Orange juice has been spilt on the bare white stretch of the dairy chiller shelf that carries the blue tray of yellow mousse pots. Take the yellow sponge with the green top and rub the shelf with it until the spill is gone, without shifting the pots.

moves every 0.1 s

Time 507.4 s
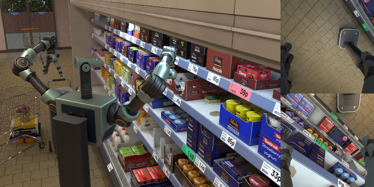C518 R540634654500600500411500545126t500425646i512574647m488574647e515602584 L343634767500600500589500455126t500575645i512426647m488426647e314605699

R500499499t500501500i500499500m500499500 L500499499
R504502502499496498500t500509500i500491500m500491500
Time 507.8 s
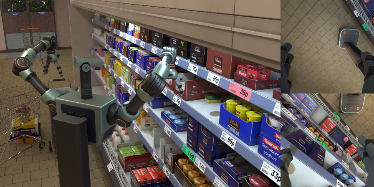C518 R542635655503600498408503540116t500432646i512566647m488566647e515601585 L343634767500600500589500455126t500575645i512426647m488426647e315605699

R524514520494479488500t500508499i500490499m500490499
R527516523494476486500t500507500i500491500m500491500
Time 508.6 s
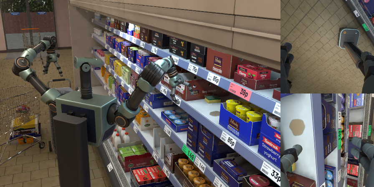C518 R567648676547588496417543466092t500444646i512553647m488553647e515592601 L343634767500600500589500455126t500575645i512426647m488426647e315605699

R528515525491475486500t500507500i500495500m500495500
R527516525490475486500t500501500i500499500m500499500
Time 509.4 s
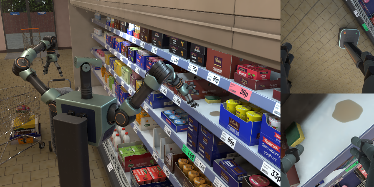C518 R591660700575565515481543412090t500446646i512553647m488553647e525594618 L343634767500600500589500455126t500575645i512426647m488426647e315605699

R525508530489476486500
R525506530488476486500
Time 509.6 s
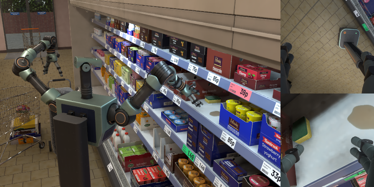C518 R596662707577559523501536407090t500446646i512553647m488553647e528596622 L343634767500600500589500455126t500575645i512426647m488426647e314605699

R525505529488476486500
R525502528488476486500
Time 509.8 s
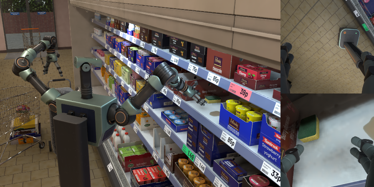C518 R601663713578554531520526405090t500446646i512553647m488553647e531598625 L343634767500600500589500455126t500575645i512426647m488426647e314605699

R525500527488476486500
R525499526488477487500
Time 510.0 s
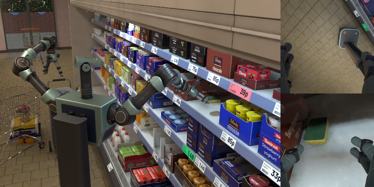C518 R607663719577550540538514409090t500446646i512553647m488553647e534601628 L343634767500600500589500455126t500575645i512426647m488426647e314605699

R524499525487477488500
R521498521489480490500
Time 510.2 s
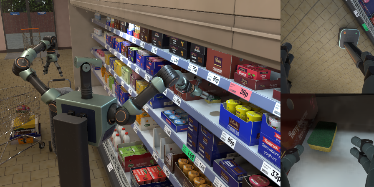C518 R611663725574548547553502415090t500446646i512553647m488553647e536603630 L343634767500600500589500455126t500575645i512426647m488426647e314605699

R516498516492484493500
R510498510495490495500
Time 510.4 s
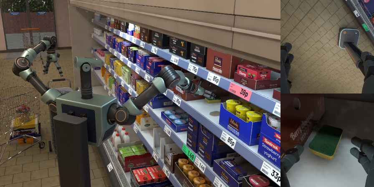C518 R615663728571547552561495421090t500446646i512553647m488553647e537605632 L343634767500600500589500455126t500575645i512426647m488426647e314605699

hold
R499497499500499499500
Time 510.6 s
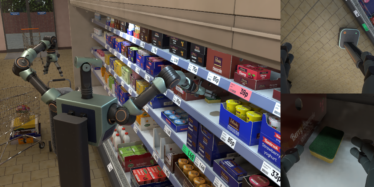C518 R615663729571547553562493422090t500446646i512553647m488553647e538605633 L343634767500600500589500455126t500575645i512426647m488426647e314605699

hold
hold
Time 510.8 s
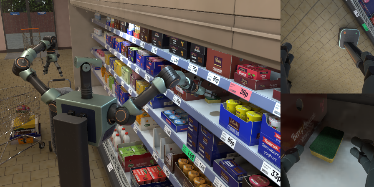C518 R615662729571547553563493422090t500446646i512553647m488553647e538605633 L343634767500600500589500455126t500575645i512426647m488426647e314605699

R504501501500500501500
R509503504
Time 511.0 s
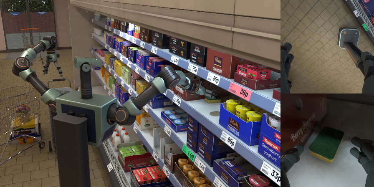C518 R615662729571547553563494422090t500446646i512553647m488553647e538605633 L343634767500600500589500455126t500575645i512426647m488426647e314605699

R513506508499501501500
R514508510499501501500
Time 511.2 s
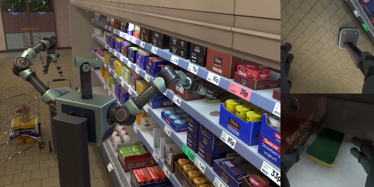C518 R619664731570548552562494422090t500446646i512553647m488553647e538606637 L343634767500600500589500455126t500575645i512426647m488426647e314605699

R513511510
R511513507500500501500t500502500i500499500m500499500
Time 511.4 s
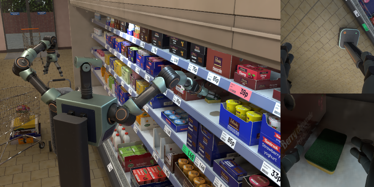C518 R622667734570549552562494422090t500446646i512553647m488553647e538607641 L343634767500600500589500455126t500575645i512426647m488426647e314605699

R508513503t500510500i500491500m500491500
R505510500499501501500t500513500i500488500m500488500 L499499497
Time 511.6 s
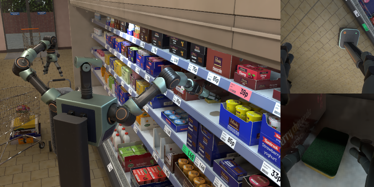C518 R623670735570549552562494422081t500451646i512549647m488549647e539609644 L343634767500600500589500455126t500575645i512426647m488426647e314605699

R502506498i500488500m500488500
R500502499i500488500m500488500
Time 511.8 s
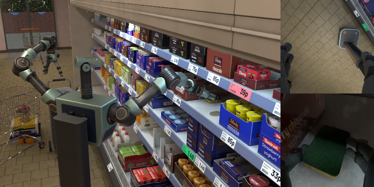C518 R624671734570550551562494421068t500457646i512542647m488542647e539610645 L343634767500600500589500455126t500575645i512426647m488426647e314605699

Rt500503500i500488500m500488500
Rt500504500i500488500m500488500
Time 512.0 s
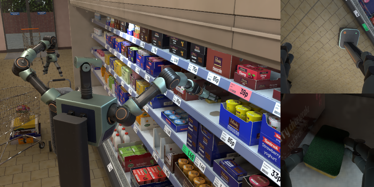C518 R624671734570550551561494421063t500457646i512537647m488537647e539610646 L343634767500600500589500455126t500575645i512426647m488426647e314605699

Rt500509500i500488500m500488500
Rt500512500i500489500m500489500
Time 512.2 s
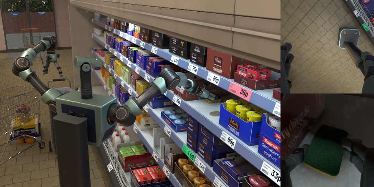C518 R624671734570550551561494421056t500460646i512532647m488533647e539610646 L343634767500600500589500455126t500575645i512426647m488426647e314605699

Rt500504500i500494499m500494499
Rt500497500i500494499m500493499
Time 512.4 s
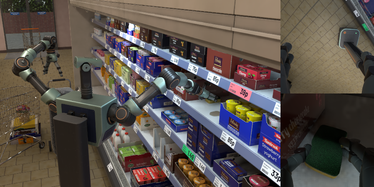C518 R624671734570550551561494421051t500462646i512530647m488531648e539610646 L343634767500600500589500455126t500575645i512426647m488426647e314605699

Rt500503499i500496498m500495498
Rt500509498i500494498m500493498
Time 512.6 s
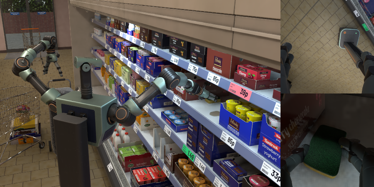C518 R624671734570550551561494421054t500459646i512529647m488530647e539610646 L343634767500600500589500455126t500575645i512426647m488426647e314605699

Rt500514498i500492498m500491498
hold
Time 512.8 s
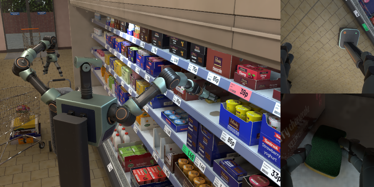C518 R624671735570550551562494421047t500464645i512528646m488529647e539610646 L343634767500600500589500455126t500575645i512426647m488426647e314605699

Ri500493499
Rt500508499i500493499m500492498
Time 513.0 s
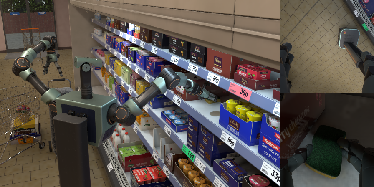C518 R624671735570550551562494421044t500466645i512527646m488528647e539610646 L343634767500600500589500455126t500575645i512426647m488426647e314605699

Ri500493499m500492498
R499494495t500508499m500491498
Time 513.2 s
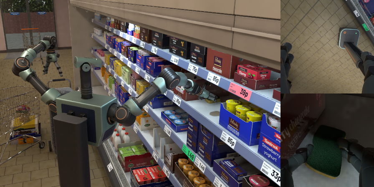C518 R624671735570550551562494421043t500467645i512526646m488528647e539610646 L343634767500600500589500455126t500575645i512426647m488426647e314605699

R497485491501501499500i500493499
R494482479501506499500
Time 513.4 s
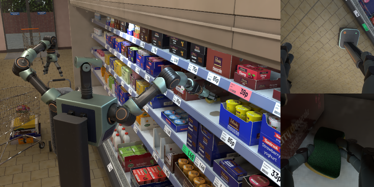C518 R623668733571549550561494421040t500468645i512524646m488527646e539609643 L343634767500600500589500455126t500575645i512426647m488426647e314605699

R492486463500511500500t500508499i500494499m500491498
R492492452500515501500
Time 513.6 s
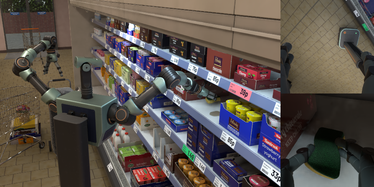C518 R622666727574549546555494417039t500469645i512522646m488526646e539607637 L343634767500600500589500455126t500575645i512426647m488426647e314605699

R492497447500517501500i500495499
R493500447499518501500t500507499i500495499m500491498
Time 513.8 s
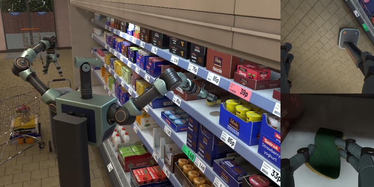C518 R620665713579550535543494410036t500470645i512521646m488526646e539607629 L342634767500600500589500455126t500575645i512426647m488426647e314605699

R493501448499519501500t500507499i500495499
R493500448500519500500m500491498
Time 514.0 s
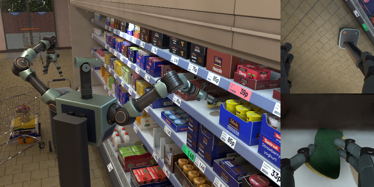C518 R618665703583551524531494405035t500471645i512520646m488525646e540608622 L343634767500600500589500455126t500575645i512426647m488426647e314605699

R492500448500519500500t500507498m500491498
R492501449500518500500i500496499
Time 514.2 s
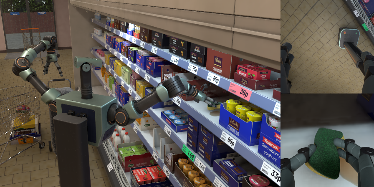C518 R617665693585550513519494402034t500471645i512520646m488524646e542612614 L343634767500600500589500455126t500575645i512426647m488426647e314605699

R492501447500519500500t500507498i500496499m500491498
R493505450499518500500t500507499
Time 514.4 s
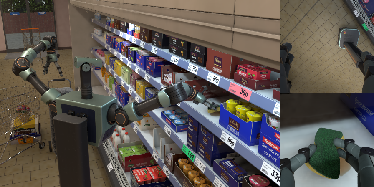C518 R615666682586550503506495400033t500472644i512519646m488524647e545619606 L343634767500600500589500455126t500575645i512426647m488426647e314605699

R495511457499515500500i500496499
R496515469499510499500
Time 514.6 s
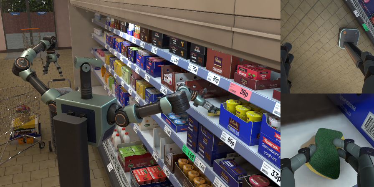C518 R614669674586550494497494400032t500472645i512519646m488524647e547628601 L343634767500600500589500455126t500575645i512426647m488426647e314605699

R498516483i500496499m500491498
R499512493
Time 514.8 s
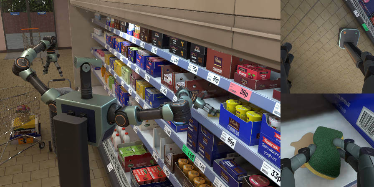C518 R614671672587549493495494400033t500471645i512519646m488523646e550639598 L343634767500600500589500455126t500575645i512426647m488426647e314605699

R499508496t500506499m500493499
Rt500506499i500497500
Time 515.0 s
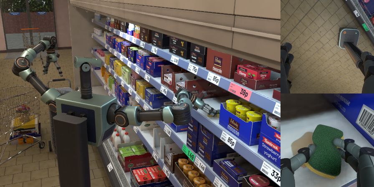C518 R613671672587549493495494400033t500471645i512520646m488523647e551643597 L342634767500600500589500455126t500575645i512426647m488426647e314605699

Rt500505499m500494499
Rt500505499i500497499m500494498
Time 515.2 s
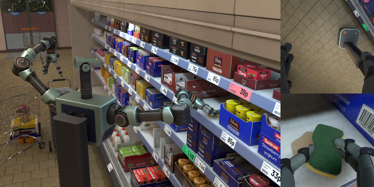C518 R613672672587549493495494400035t500470645i512521647m488523647e551644597 L342634767500600500589500455126t500575645i512426647m488426647e314605699

R501503497500500501500t500504499i500497499m500495498
hold
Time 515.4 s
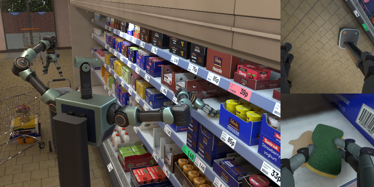C518 R613672672587549493495494400036t500469645i512521647m488523647e551644597 L342634767500600500589500455126t500575645i512426647m488426647e314605699

R501502502t500508499i500495499m500493498
R500501508t500510498i500493498m500491498
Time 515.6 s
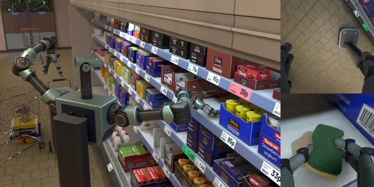C518 R614672672587549492495494400036t500469645i512522647m488524647e550641598 L343634767500600500589500455126t500575645i512426647m488426647e314605699

R499501517t500511498
R498502526500499501500
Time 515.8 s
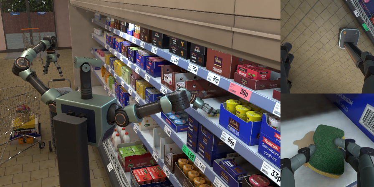C518 R613671675587549492494494400034t500472645i512521647m488524647e548627603 L343633766500600500589500455126t500575645i512426647m488426647e315605699

R498502532500498501500
R498502535t500505500i500494499m500491498
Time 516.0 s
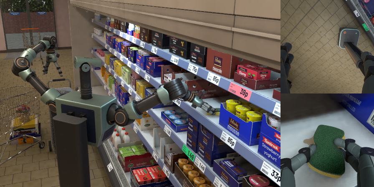C518 R613671682587549493495494400033t500473645i512521647m488525647e544615613 L342634767500600500589500455126t500575645i512426647m488426647e315605699

R504502523t500503500i500496499m500492498
R512503502t500502500m500493498
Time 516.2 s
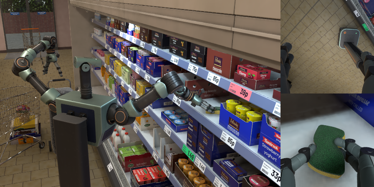C518 R614671687587549493496493400035t500472645i512522647m488525647e541609621 L342634768500600500589500455126t500575645i512426647m488426647e314605699

R520502485501499501500t500502499i500497499m500494498
R523502477t500502500m500494499
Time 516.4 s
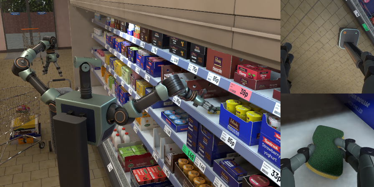C518 R617671684587549494496494400037t500469645i512522647m488524647e543612617 L342634768500600500589500455126t500575645i512426647m488426647e314605699

R524503476
R523503478t500508498i500494498m500492498
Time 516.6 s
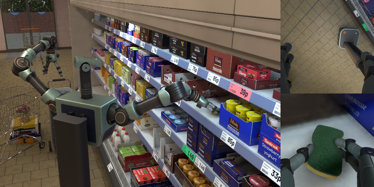C518 R620671680587550494497494400038t500468646i512522647m488524647e546618611 L342634767500600500589500455126t500575645i512426647m488426647e314605699

R517502491t500512498i500492498m500490498
R509502509m500490497
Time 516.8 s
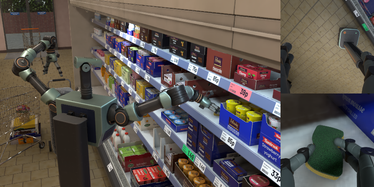C518 R625672677586550494496495400034t500471645i512521646m488524647e547622609 L343633766500600500589500455126t500575645i512426647m488426647e314605699

R502502522 L499500501
R499502527t500507498
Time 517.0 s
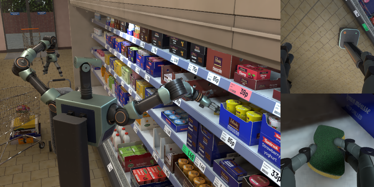C518 R625671681587550494496494400032t500473645i512521647m488524647e545616616 L343634766500600500589500455126t500575645i512426647m488426647e315605699

R498502528500499501500t500504499i500495499m500492498
R499502527t500503499i500496499m500493498
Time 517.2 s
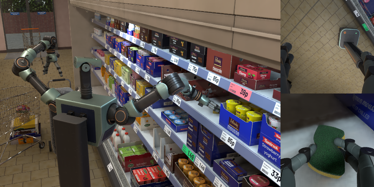C518 R624671688587550494496494400033t500472645i512521647m488524647e543612623 L342634767500600500589500455126t500575645i512426647m488426647e315605699

R500501529500497501500t500502500m500494499
R500500533500495500500t500502500i500497499
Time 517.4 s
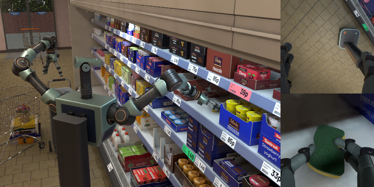C518 R624671694587550495498493400035t500471645i512522647m488525648e541609631 L342634767500600500589500455126t500575645i512426647m488426647e314605699

R501499536501494500500t500502500m500494499
R501499535501494501500t500502500
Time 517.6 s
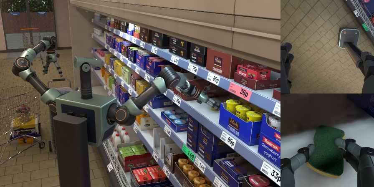C518 R625671701587550499502494400037t500470646i512522647m488526648e538607638 L343634767500600500589500455126t500575645i512426647m488426647e314605699

R501499526500495501500
R500500512500497500500t500506499i500495499m500491498
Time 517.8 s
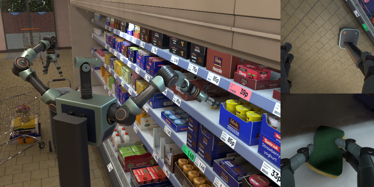C518 R625670706587550501505493400038t500469646i512522647m488526648e537606643 L343634767500600500589500455126t500575645i512426647m488426647e314605699

Rt500508498i500494498m500490497
R500500498t500509498i500493498
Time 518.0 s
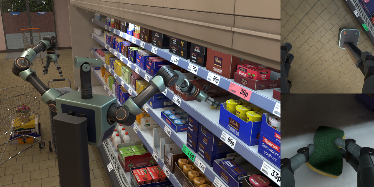C518 R625670706587550502505494400037t500470646i512522647m488525648e537606644 L343634767500600500589500455126t500575645i512426647m488426647e314605699

hold
hold
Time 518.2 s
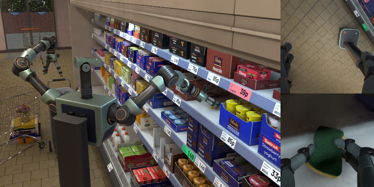C518 R625670706587550502506494400035t500470645i512521646m488525647e537606644 L343634767500600500589500455126t500575645i512426647m488426647e314605699

hold
Rt500503500i500499500m500495499
